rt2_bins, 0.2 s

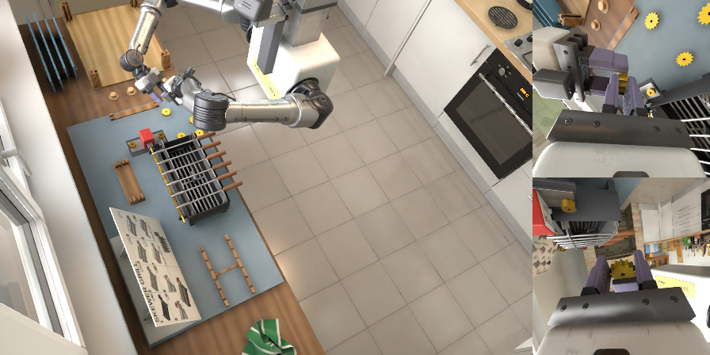R 423 -192 1059, -41 71 -58, -87 -50 0, 38. L 410 -170 1083, 28 -50 -82, -41 71 -57, 11. Base. Camera 757 857 2454, -34 -35 -87, -87 46 16

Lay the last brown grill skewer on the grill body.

0 128 128 128 129 129 128 114 128 128 128 128 128 128 255 128 128 128
